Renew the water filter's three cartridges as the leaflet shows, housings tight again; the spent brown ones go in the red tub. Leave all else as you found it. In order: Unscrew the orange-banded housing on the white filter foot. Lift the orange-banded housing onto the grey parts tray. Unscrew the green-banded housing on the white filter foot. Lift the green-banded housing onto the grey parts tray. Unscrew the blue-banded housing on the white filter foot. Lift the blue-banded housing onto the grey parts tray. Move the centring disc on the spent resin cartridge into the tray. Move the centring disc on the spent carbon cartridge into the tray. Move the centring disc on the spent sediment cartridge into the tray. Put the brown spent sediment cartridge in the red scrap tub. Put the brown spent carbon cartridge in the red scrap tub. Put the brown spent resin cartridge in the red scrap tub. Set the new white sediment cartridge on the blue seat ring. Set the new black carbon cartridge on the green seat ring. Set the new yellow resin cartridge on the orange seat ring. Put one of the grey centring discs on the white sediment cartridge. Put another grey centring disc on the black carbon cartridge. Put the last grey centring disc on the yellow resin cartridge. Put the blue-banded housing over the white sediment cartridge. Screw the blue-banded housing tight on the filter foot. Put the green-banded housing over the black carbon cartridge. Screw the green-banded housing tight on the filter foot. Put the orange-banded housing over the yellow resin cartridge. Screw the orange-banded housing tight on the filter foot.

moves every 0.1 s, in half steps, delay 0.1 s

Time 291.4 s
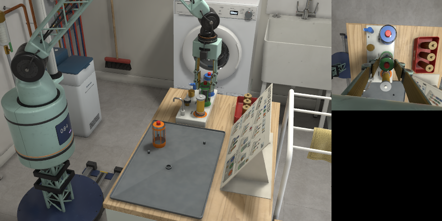C534 R545724638500600500589500455057e459559627

R500500500500580500500
R500500500500580500500
R500500500500582500500
R500500500500582500500
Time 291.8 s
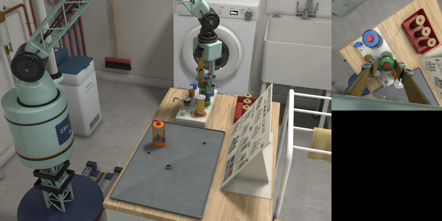C534 R545724638500600500550500413057e459559627

R500500500500580500500
R500500500500580500500
R500500500500580500500
R500500500500582500500
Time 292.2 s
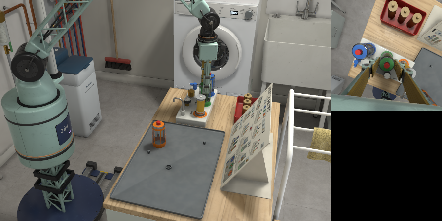C534 R545724638500600500494500400057e459559627

R500500500500582500500
R500500500500580500500
R500500500500580500500
R500500500500580500500
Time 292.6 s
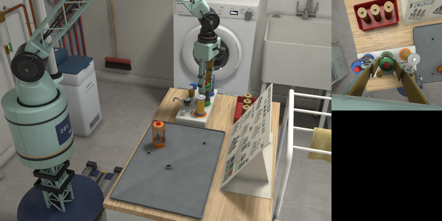C534 R545724638500600500440500420057e459559627

R500500500500580500500
R500500500500580500500
R500500500500580500500
R500500500502580499500
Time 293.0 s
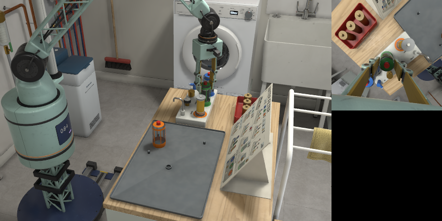C534 R545724638500600500406500467057e459560627

R500500500502580499500
R500500500500582500500
R500500500500582500500
R500500500500580500500
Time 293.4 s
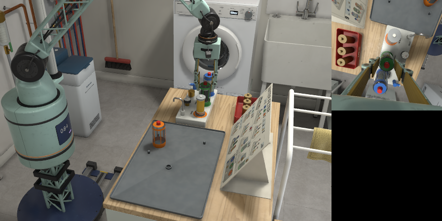C534 R545724638500600500403500525057e459560627

R500500500500572500500
R500500500500564500500
R500500500500556500500
R500500500500548500500
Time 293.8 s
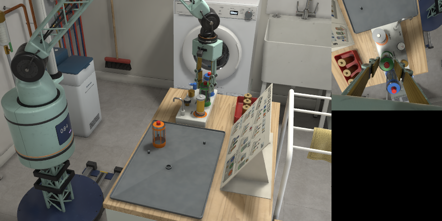C534 R545724638500600500427500568057e459560627

R500500500500540500500
R500500500500534500500
R500500500500528500500
R500500500500524500500
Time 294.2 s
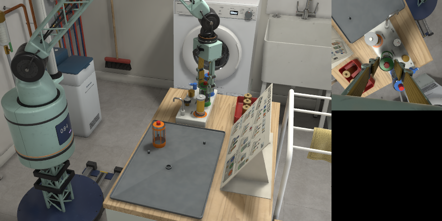C534 R545724638500600500446500584057e459560627

hold
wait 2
R500500500500502500517
hold
hold
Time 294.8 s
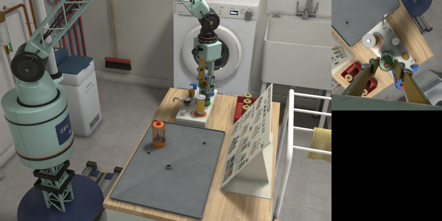C534 R545724638500600500453500588056e459560627

hold
hold
hold
hold
hold
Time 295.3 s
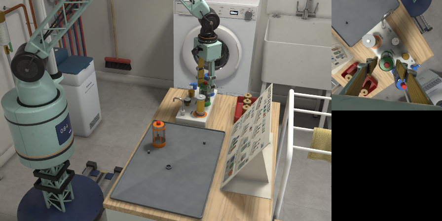C534 R545724638500600500454500589074e459560627

R500492500
R500480500
R500458500500492500500
R500434500500478500500
R493422492500458500500
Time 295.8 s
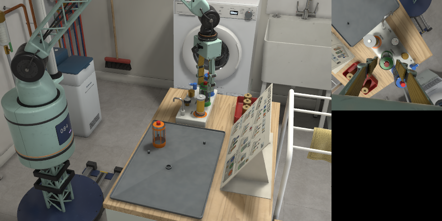C534 R545720638500600500452500588074e457558627

R482430481500440500500
R468454461500430500500
R450478440499426503500
R436494424499428503500
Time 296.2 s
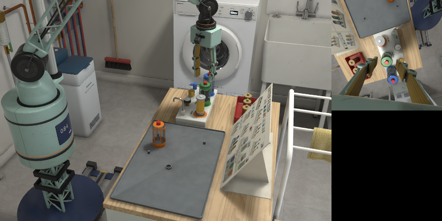C534 R542706634501600500423501563073e448550624

R432504419499428503500
R429508418499428503500
R433510418499428503500
R433512416498430501500
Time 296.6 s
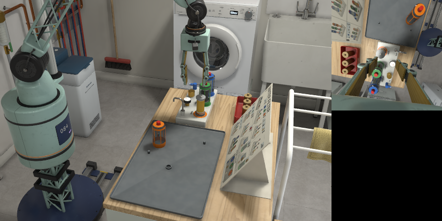C534 R528707618501600501401501516073e440543615

R431512417496428501500
R432514419497428503500
R435514422497430503500
R435514422497432503500
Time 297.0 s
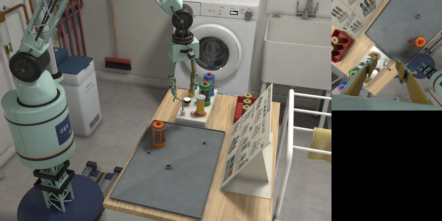C534 R515709601501600501407502464073e433538606

R433512422496432501500
R435512422496432501500
R436514424496432501500
R440516424495432504500
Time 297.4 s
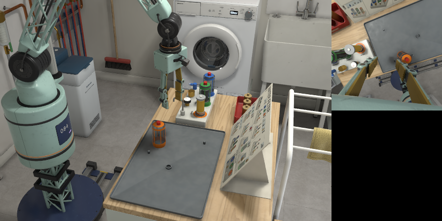C534 R501712585502600502435502424073e427536597

R445520433495438504500
R454524445496450501500
R467528463496468501500
R483526478497486503500
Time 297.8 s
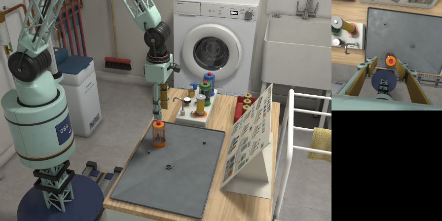C534 R490716571501600502474502404073e424535589

R495518491
hold
hold
hold
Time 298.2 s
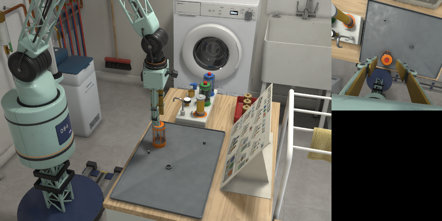C534 R488720568500600501480501402073e426536587

hold
R502510499
R502522499
R502540499
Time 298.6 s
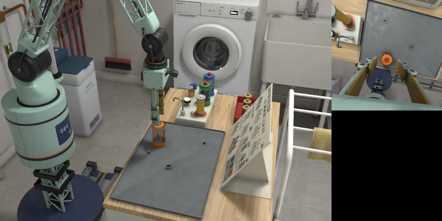C534 R488720568500600500480500402073e426537587

R500550500
R500552500
R500542500
R498526501
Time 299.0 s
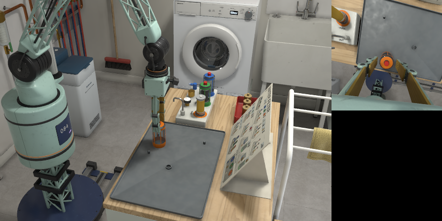C534 R488729568499600500480500402074e434542585

R500516500
R500508500
hold
hold
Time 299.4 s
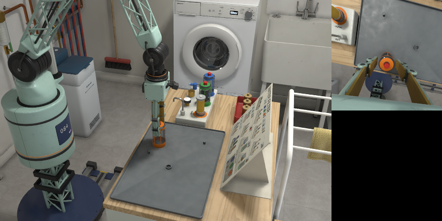C534 R488733568500600500479500402074e437544584

R498500501499500498475
R500500500
hold
hold
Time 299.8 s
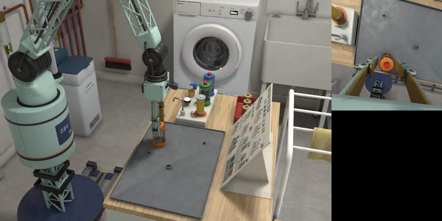C534 R488734568501600500479500402063e437544584

R500500500
hold
hold
hold
R500492500
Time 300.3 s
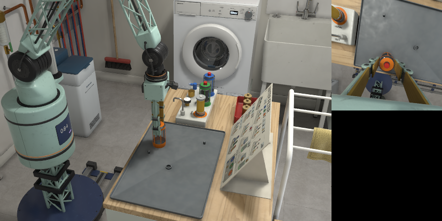C534 R488734568501600500480500402056e437544584

R500482500501498502500
R501464502501484502500
R506452504500464500500
R517442517498442501500
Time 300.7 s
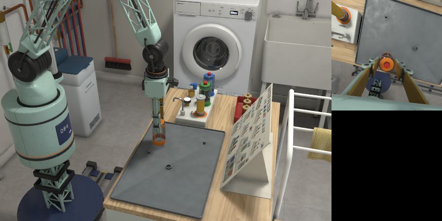C534 R488729568500600500487500401056e434542585

R532442529498426501500
R545446541498418501500
R551450545501418502500
R555454550502418499500
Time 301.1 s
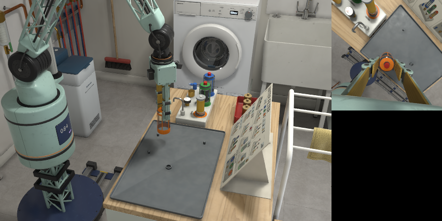C534 R495717575500600499539499408056e428537591

R555456552502418499500
R555458550502418499500
R557460549502418499500
R557460549504416499500
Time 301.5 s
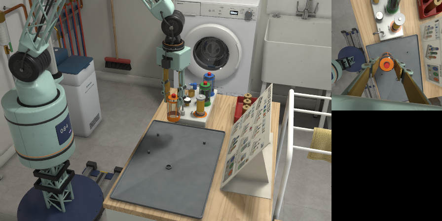C534 R506708585499600499584500446056e428536598

R557458551504416499500
R555458552502418499500
R555458552501418497500
R557460551501418497500
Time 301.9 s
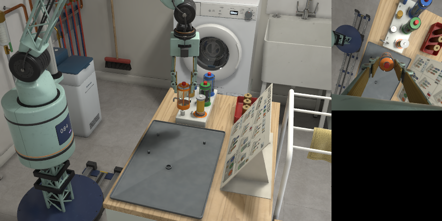C534 R518699596499600499600501503056e430537604

R557460551501418497500
R558470553502418499500
R557480551502416499500
R553498544502416499500
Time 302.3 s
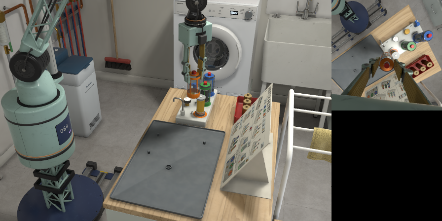C534 R529692607500600499581501559056e433538609

R544510537501420497500
R529522526503436497500
R516528515503452497500
R507526506501474497500
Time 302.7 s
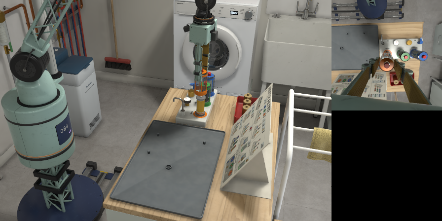C534 R537694614499600500540501592056e440543613

R501516502
R498508501
hold
R500500500
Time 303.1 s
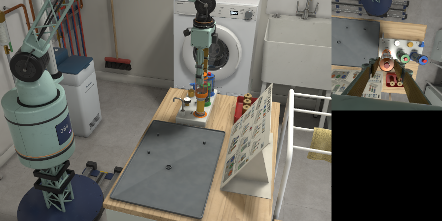C534 R538698614500600500533500594056e441544613

hold
R500500500
R500510500
R498524501
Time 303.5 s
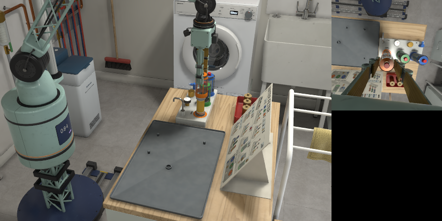C534 R538698614500600500534500594056e441544613

R500546500
R500560500
R502566499
R500562500
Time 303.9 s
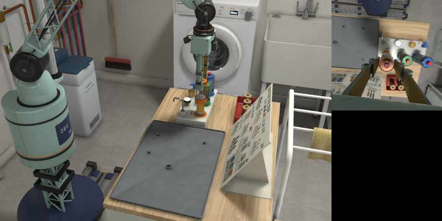C534 R538708614500600500534500594056e446547613

R498554501
R498546501
R500536500
R500526500
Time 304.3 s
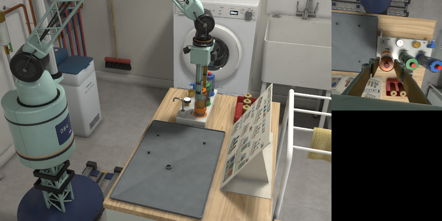C534 R538719614500600500534500594056e452552613

R500518500
R500512500
hold
hold
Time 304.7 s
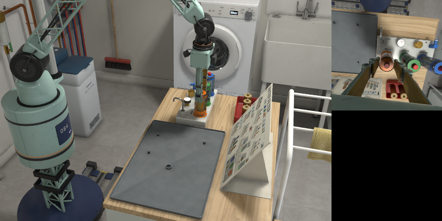C534 R538722614500600500534500594056e454554613

hold
R500502500500516500500
R500502500500536500500
R499502498502560499500
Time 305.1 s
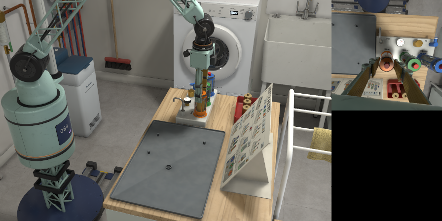C534 R538722614500600500541500591056e454554613

R499502498502576499500
R499502498502586499500
R500502500502588499500
R500502500502586499500
